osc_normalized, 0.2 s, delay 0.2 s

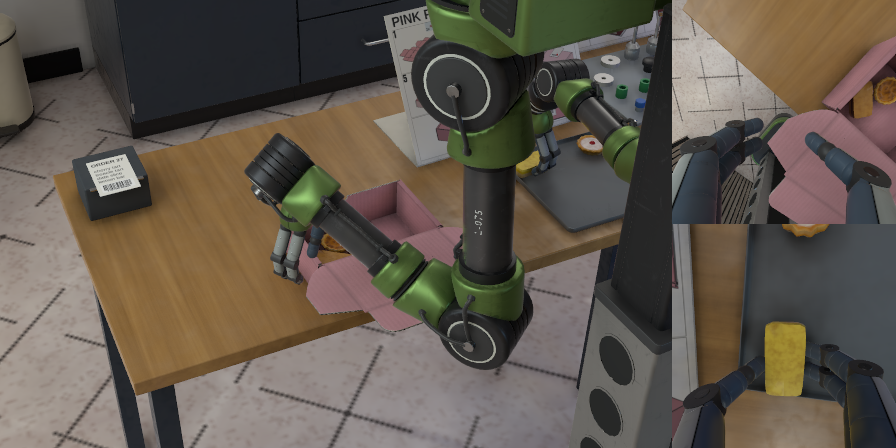R 593 -263 822, 2 -10 -99, -98 -20 0, 36, tips 0 -26 145, 12 27 147, -12 26 146. L 362 329 960, 6 4 -100, 57 -82 0, 45, tips 0 32 145, 12 -30 146, -12 -30 146. Base. Camera -792 810 2009, 71 -33 -62, -43 -90 -1

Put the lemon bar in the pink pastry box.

[0.000, 0.000, 0.096, 0.000, 0.000, 0.000, 0.67, 0.000, 0.000, 0.000, 0.000, 0.000, 0.000, 0.000, 0.000, 0.000, 0.000, 0.000, 0.000, 0.000, 0.000, 0.000, 0.29, 0.000, 0.000, 0.000, 0.000, 0.000, 0.000, 0.000, 0.000, 0.000, 0.000, 0.000, 0.000]
